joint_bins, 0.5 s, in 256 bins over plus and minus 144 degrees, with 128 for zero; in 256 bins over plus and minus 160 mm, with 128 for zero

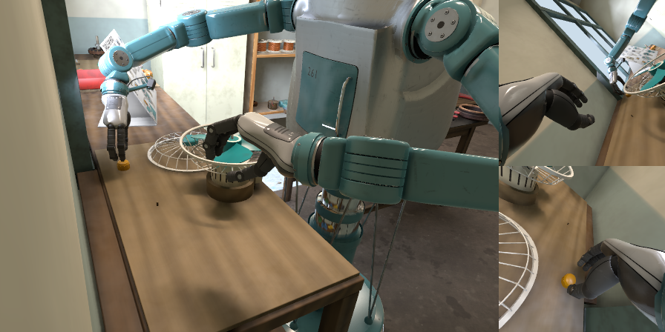R joints 84 39 -92 67 114 -50 -56, 587 -198 60, 0 0 -100, 34 94 0, 44, tips 15 17 124, 21 77 126, 4 76 125. L joints 24 63 -22 109 -48 36 111, 490 213 206, 35 -60 -72, -36 62 -70, 28, tips 15 -25 125, 21 -68 125, 4 -69 125. Torso joints 278. Base. Camera 684 630 440, -44 -77 -46, -89 46 6

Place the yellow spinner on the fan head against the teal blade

125 126 129 125 128 129 125 117 128 128 128 128 128 128 128 128 128 128 128 128 128 128 128 128 75 128 128 128 128 128 128 128 128 128 128 128 128 128
